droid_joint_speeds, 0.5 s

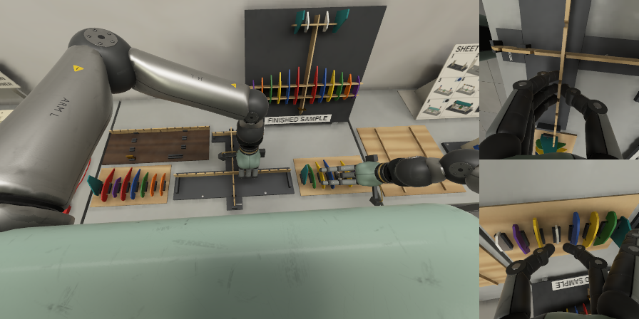R joints 91 104 -125 129 -39 -18 11, 341 -414 55, 34 14 -93, -5 99 14, 12, tips 0 -16 145, 23 101 130, 0 14 146, -23 102 130. L joints 89 0 -113 98 -67 2 7, 379 -48 55, -11 1 -99, 99 0 -11, 0, tips 0 9 144, 23 -7 147, 0 -7 146, -23 -7 146. Torso joints 745. Base. Camera 116 -7 685, 45 -2 -89, -6 -100 0

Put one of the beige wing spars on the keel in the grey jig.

[0.00, 0.00, 0.00, 0.00, 0.00, 0.00, 0.00, 0.90, 0.000, 0.000, 0.000, 0.000, 0.000, 0.000, 0.000, 0.000, 0.000, 0.000, 0.000, 0.000, -0.04, -0.01, -0.03, -0.04, 0.03, -0.03, -0.03, 1.00, 0.000, 0.000, 0.000, 0.000, 0.000, 0.000, 0.000, 0.000, 0.000, 0.000, 0.000, 0.000, 0.000, 0.000, 0.000, 0.000]
